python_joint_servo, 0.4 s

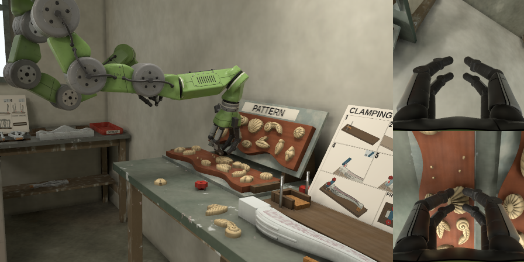R joints 4 25 49 22 54 -119 40, 634 -178 78, 1 24 -97, 100 -3 0, 14, tips 18 -15 146, 18 15 146, -18 15 146, -18 -16 146. L joints 11 -16 65 81 37 -112 -41, 586 299 205, 59 12 -80, -37 92 -13, 19, tips 19 17 147, 18 -18 147, -18 -18 147, -18 17 147. Torso joints 752. Base. Camera -111 -1268 371, 50 85 -17, 87 -50 2
right.servo_j([0.073, 0.439, 0.858, 0.390, 0.949, -2.085, 0.698])
right.gripper.move(0.014)
right.move_thumb(0.018, -0.015, 0.146)
right.move_index(0.018, 0.015, 0.146)
right.move_middle(-0.018, 0.015, 0.146)
right.move_ring(-0.018, -0.016, 0.146)
left.servo_j([0.199, -0.287, 1.130, 1.412, 0.637, -1.955, -0.709])
left.gripper.move(0.019)
left.move_thumb(0.019, 0.017, 0.147)
left.move_index(0.018, -0.018, 0.147)
left.move_middle(-0.018, -0.018, 0.147)
left.move_ring(-0.018, 0.017, 0.147)
torso.move(0.752)
base.move(0.000, 0.000, 0.000)

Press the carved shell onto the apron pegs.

right.servo_j([0.120, 0.450, 0.837, 0.367, 1.061, -2.062, 0.643])
right.gripper.move(0.002)
right.move_thumb(0.018, -0.012, 0.145)
right.move_index(0.018, 0.009, 0.145)
right.move_middle(-0.018, 0.010, 0.145)
right.move_ring(-0.018, -0.011, 0.145)
left.gripper.move(0.020)
left.move_thumb(0.019, 0.018, 0.148)
left.move_middle(-0.018, -0.017, 0.147)
